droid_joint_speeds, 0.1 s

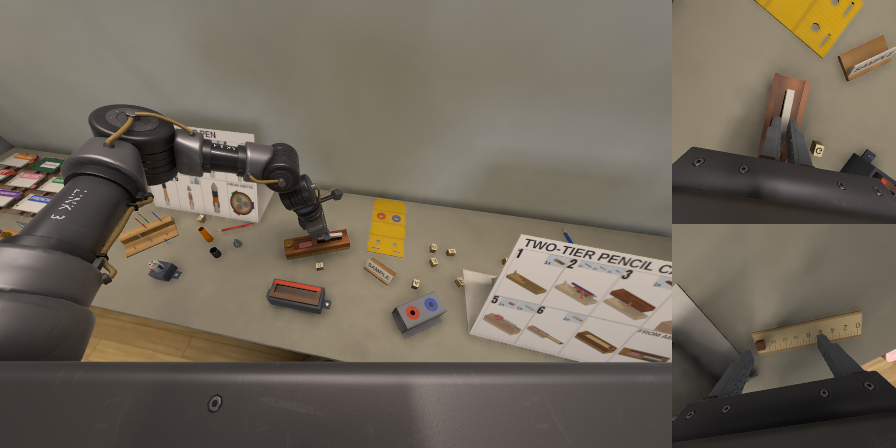R joints 39 91 -89 48 -49 32 -89, 158 -857 56, 0 0 -100, -54 -84 0, 88. L joints 88 14 -113 96 -49 -4 -88, 513 31 73, 6 -29 -95, -98 -21 0, 10. Torso joints 775. Base. Head 0 54. Camera 123 0 661, 59 0 -81, 0 -100 0

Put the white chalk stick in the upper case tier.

[0.00, 0.00, 0.00, -0.01, 0.00, 0.00, -0.01, 0.20, -0.01, -0.08, -0.03, -0.07, -0.05, -0.01, 0.02, 0.92, 0.000, 0.000, 0.000, 0.00, 0.00, 0.00]
